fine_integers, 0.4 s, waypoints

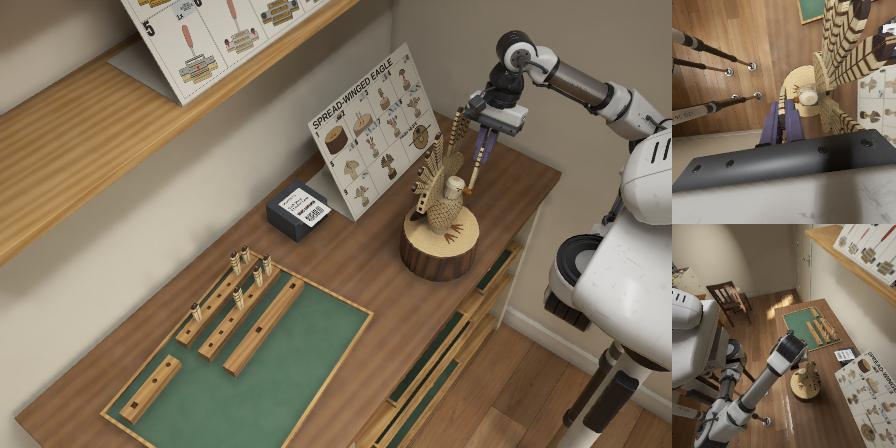R 540 -139 1235, -2 33 -94, 100 6 0, 6. Base. Camera 187 813 2209, 39 -50 -78, -80 -60 -1
53978,-13912,123461,-19773,-20934,-3303,605,0,0,0

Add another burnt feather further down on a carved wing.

61086,-28940,122620,-18065,-18836,-5973,5,-8,25,0
